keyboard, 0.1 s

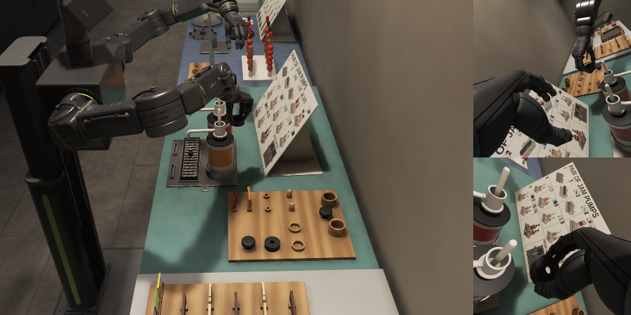R -1 728 1214, 3 100 -1, 63 -1 78, 36, tips 13 13 105, 20 62 105, 5 61 105, -8 36 47, -18 35 43. L -13 622 1514, 0 92 -39, -51 34 79, 54, tips 13 -6 105, 20 -73 105, 6 -73 105, -8 -34 55, -18 -33 50. Base. Camera 957, 0 58 81, 100 1 0

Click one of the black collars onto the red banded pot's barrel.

R> a8 r9 w20 q1 x15
